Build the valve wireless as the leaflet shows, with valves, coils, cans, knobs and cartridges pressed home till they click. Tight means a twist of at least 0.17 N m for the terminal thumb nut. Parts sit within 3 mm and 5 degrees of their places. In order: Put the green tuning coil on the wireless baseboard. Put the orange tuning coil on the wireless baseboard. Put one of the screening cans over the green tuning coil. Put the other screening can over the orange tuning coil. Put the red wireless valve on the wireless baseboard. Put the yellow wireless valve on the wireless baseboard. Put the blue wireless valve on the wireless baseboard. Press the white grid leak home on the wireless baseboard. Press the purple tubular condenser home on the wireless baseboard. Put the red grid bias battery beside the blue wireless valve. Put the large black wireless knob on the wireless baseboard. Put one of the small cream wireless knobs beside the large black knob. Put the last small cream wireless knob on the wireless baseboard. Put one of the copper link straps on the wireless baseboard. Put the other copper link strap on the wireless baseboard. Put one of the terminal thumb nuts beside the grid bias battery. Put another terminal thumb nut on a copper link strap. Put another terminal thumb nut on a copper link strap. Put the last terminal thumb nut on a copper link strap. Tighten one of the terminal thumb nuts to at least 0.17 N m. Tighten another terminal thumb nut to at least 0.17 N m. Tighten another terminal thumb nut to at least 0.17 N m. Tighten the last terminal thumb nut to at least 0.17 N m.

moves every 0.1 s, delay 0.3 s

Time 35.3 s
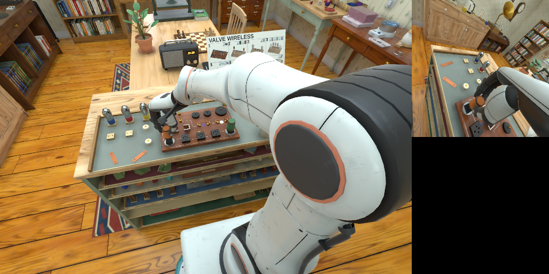C551 R460642375499600500420499560021t521545676i534588678m508587677r486561579l469559572e529531275

hold
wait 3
R500500500
hold
hold
hold
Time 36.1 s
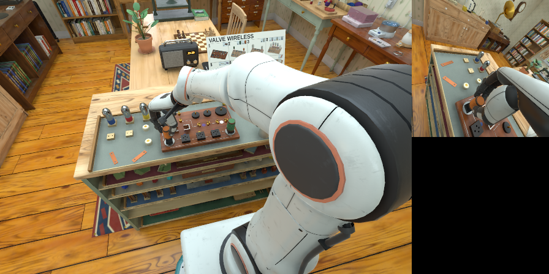C551 R460642375500600500420500560021t521545676i534588678m508587677r486561579l469559572e529531275

R502500498499500502500
R503500497498499504500
R502500498
R501501500
R501503500
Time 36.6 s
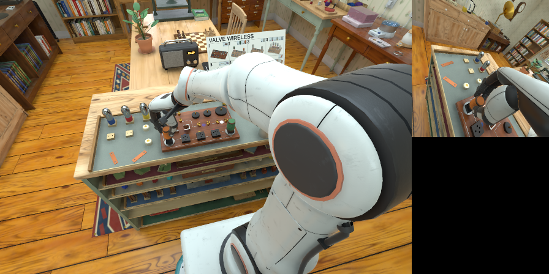C551 R460643374498600499420499560021t521545676i534588678m508587677r486561579l469559572e529531275

R501504500
R501504499
R501503499
hold
hold
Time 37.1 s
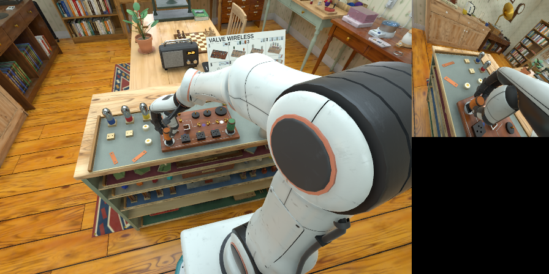C551 R461644374497600498420498560021t521545676i534588678m508587677r486561579l469559572e529531276

hold
R501503500
R501506500
R501508499
R501509499
R500512499t503526491i497484494
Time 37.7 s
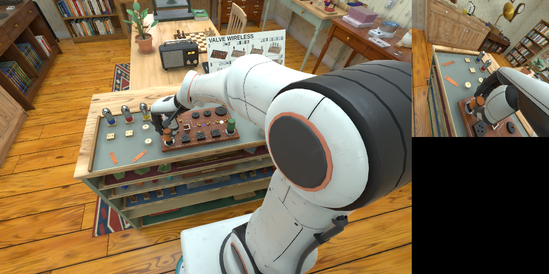C551 R461646374497600498420498560020t521545676i534587678m508587677r486561579l469559572e529531277

R500514499t503528490i497485495m500488495
R501514499t504531489i497484495m500487495
R501513499t505536487i497482494m499485494
R501509499t505538485i496481493m499484493
R501504499i496480493
R500501499
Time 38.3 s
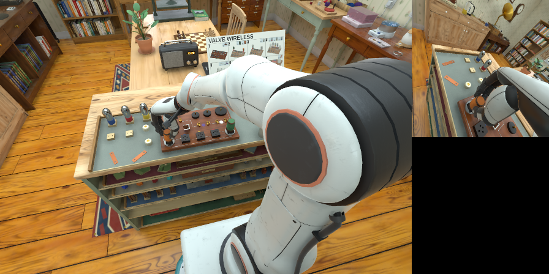C551 R460647375496600499420497560020t521545676i534587678m509586676r486561579l469559572e528531278

R500498500
Rt505536486i497481493m500485493
R501498500t504534488i497482494m500485494
Rt504532488i497483494m499486494
Rt504531489i496484494m499487494
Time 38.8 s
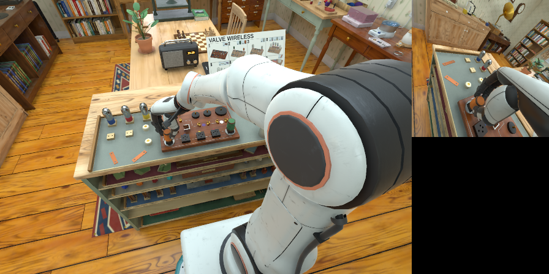C551 R461646374497600498420498560020t521545676i534587678m508586677r486561579l469559572e529531277

Rt503523493i497488496m499490496
Rt501508498i499496499m500497499
Rt500499500i501500500m501500500
Rt500499500i501501500m501501500
Rt500499500i500502500m501502500
Rt500499500i500502500m500502500
Rt500496500i500506500m500505500r500499502l500499502
Rt501496500i499505500m500505500
Ri499503500r500497508l501497507
Rt501500500r500498506l501498504
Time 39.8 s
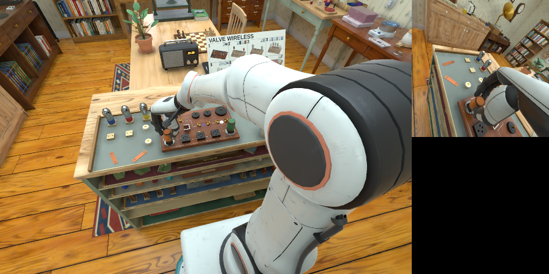C551 R461646374497600498420498560027t521542676i535590678m509590678r486561579l469559572e529531277

R500498499l502497505
R500491499r500500503l501498504
R502483500
R506477500500502500500r500500503l500500503
R513475501500504500500t500497500i500503499m500503500r500500503
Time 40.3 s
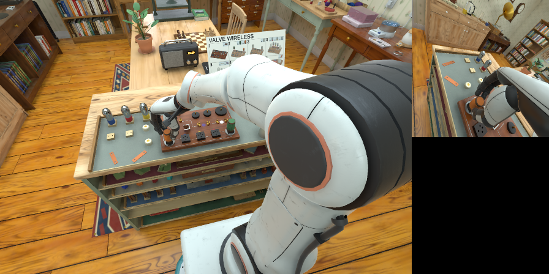C551 R460645374497600498420498560034t522539676i534595678m509594678r486558587l470555579e529531277

R526481503500506500500t500491500i500508499m500509500r500500503l500501502
R540489506500507499500t500486500i500513500m500514500r500500503
R548497507499508499500t500488500i500511500r500499502
R551500508499509499500
R552502507500510499500
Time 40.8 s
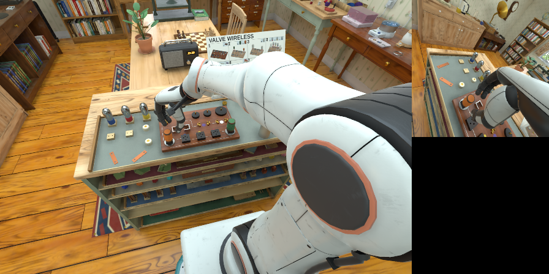C551 R469635376496600499424498565046t522533676i534600678m509601678r486558592l470555584e532531269

R552501507500510498500
R551502507500509498500
R551501508500509498500
R552501508499509498500
R551501507499509498500
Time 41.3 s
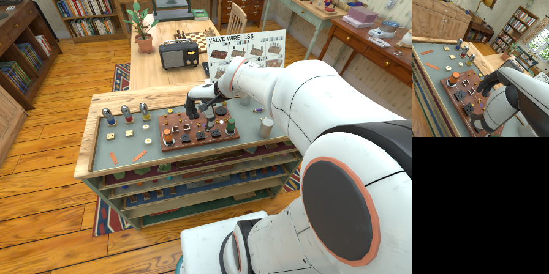C551 R496634380496600500437498578064t521524676i534609678m509609678r486557594l470555584e532531263

R551502507500509497500
R551501508500509497500
R551501508500510498500
R552502508500510498500
R551502507500509498500
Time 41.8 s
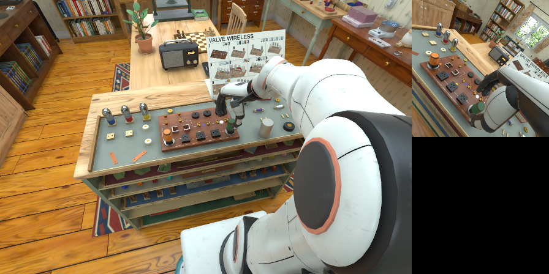C551 R524635385497600500451498587064t522524676i534609678m509609678r486557594l470555584e530531264

R551501508499509498500
R550502508499509498500
R546504507500509498500
R534508504500507498500
R520510502500505498500
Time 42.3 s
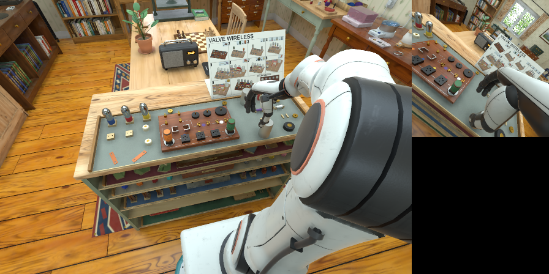C551 R552635389498600500467499595064t522524676i534609678m509609678r486557594l470555584e532531271

R509509502
R502505500
R500503500
hold
hold
